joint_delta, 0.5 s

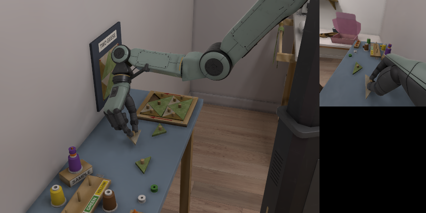R joints -56 29 61 41 -103 -64, 233 471 909, -31 -33 -89, -69 72 -2, 0, tips 19 42 149, 22 70 151, 8 53 84, -13 49 75. Torso joints 772. Base. Camera -757 566 1603, 84 -16 -52, -19 -98 -1

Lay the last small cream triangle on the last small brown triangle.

R540453606519511601500t500503499i501496499m500500500r500500500 B500500500
